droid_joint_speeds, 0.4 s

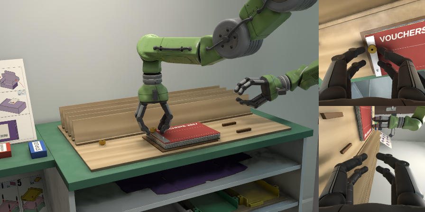R joints 14 -22 46 42 -132 101 33, 445 -37 931, 26 94 -21, 1 22 98, 19, tips 18 -17 147, 18 17 147, -18 17 147, -18 -18 147. L joints 21 -28 66 51 146 107 -159, 414 323 875, 0 0 -100, -25 -97 0, 30, tips 19 23 146, 18 -23 147, -18 -22 146, -18 22 146. Torso joints 847. Base. Camera -649 799 1257, 88 -41 -25, -43 -90 -3

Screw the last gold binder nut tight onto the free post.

[0.00, 0.00, 0.00, 0.00, 0.00, 0.00, 0.00, 0.85, 0.000, 0.000, 0.000, 0.000, 0.000, 0.000, 0.000, 0.000, 0.000, 0.000, 0.000, 0.000, 0.00, -0.04, 0.05, 0.06, -0.05, 0.11, 0.19, 0.77, 0.000, 0.000, 0.000, 0.000, 0.000, 0.000, 0.000, 0.000, 0.000, 0.000, 0.000, 0.000, 0.000, 0.000, 0.000, 0.000]
